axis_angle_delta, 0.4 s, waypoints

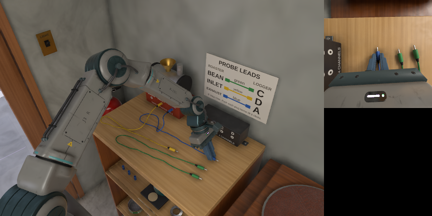R 634 -114 865, 0 -43 -90, -100 0 0, 11. Base. Camera 45 -415 1629, 57 53 -63, 64 -76 -5

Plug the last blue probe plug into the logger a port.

position: 0.1 0.3 1.4; rotation: 0.06 0.05 1.00 0.2; gripper: 0.0
base: 0.0 0.0 0.0
